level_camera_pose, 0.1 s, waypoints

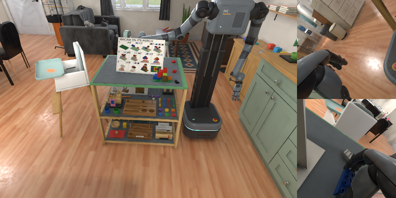R -154 658 1658, 0 100 1, -97 0 25, 57, tips 16 10 124, 27 84 125, 6 85 124, -13 42 57. L 904 979 1412, 14 97 -20, 53 9 84, 96, tips 17 13 122, 29 -106 123, 6 -107 125, -18 -107 121. Base. Camera 1520, 1 59 81, 100 -2 0
R461664664500600501403500525057t500500500i500500500m500500500r500500500 L726745603514597480553509584096t500500500i500500500m500500500r500500500 B500500500

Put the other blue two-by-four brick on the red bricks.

R462663665500600501403500524044t503532493i499483498m500483496r500499501 L726745603514597480553510584096
